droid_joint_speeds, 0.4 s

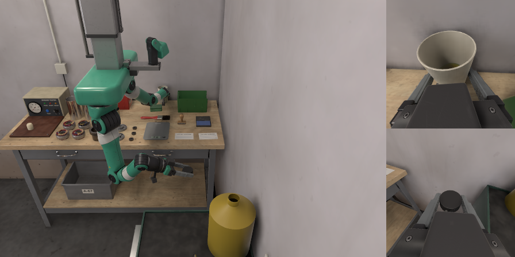R joints 34 -3 143 -136 91 150, 364 -243 117, 84 27 -47, 31 -95 0, 51. L joints 67 42 44 138 40 -128, 146 828 -3, -13 84 -53, 99 14 -1, 75. Torso joints 341. Base. Camera 370 -1235 1002, 1 84 -54, 100 -1 1

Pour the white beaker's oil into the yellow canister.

[0.01, 0.05, 0.04, 0.01, 0.07, 0.06, 0.48, 0.00, -0.03, 0.12, 0.07, 0.07, -0.09, 0.14, 0.091, 0.000, 0.000, 0.000]
